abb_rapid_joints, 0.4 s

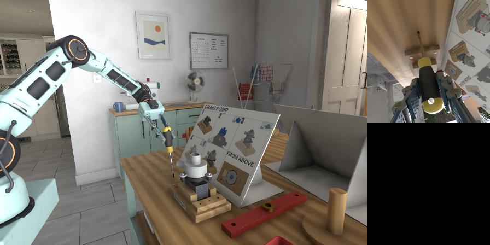R joints -60 45 -12 75 -36 89 129, 469 275 162, 30 -72 -62, 93 37 2, 32. Torso joints 229. Base. Camera 362 -501 374, 22 95 -20, 97 -23 -4
MoveAbsJ [-60.5,44.6,-11.6,75.4,-35.9,89.4,129.1], vmax, fine, tool0;
g_MoveTo 31.7;
Set_torso [228.6];
Set_base [0.0,0.0,0.0];

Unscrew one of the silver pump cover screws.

MoveAbsJ [-52.3,35.7,-7.6,80.7,-26.1,79.5,122.6], vmax, fine, tool0;
g_MoveTo 30.2;
